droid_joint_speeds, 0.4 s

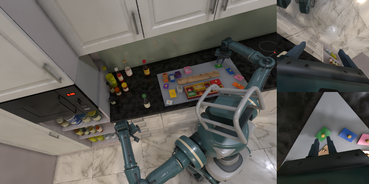R joints -50 105 47 75 101 -89 -116, 428 -562 72, -1 0 -100, -92 -39 0, 26. L joints 5 111 14 108 116 -101 23, 336 421 204, 0 0 -100, 0 100 0, 110. Torso joints 270. Base. Camera -18 378 1118, 55 -17 -82, -57 -80 -21

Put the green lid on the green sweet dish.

[-0.01, 0.00, -0.01, 0.00, 0.00, 0.01, 0.00, 0.76, 0.00, 0.00, 0.00, 0.00, 0.00, 0.00, 0.00, 0.00, 0.000, 0.000, 0.000, 0.000]
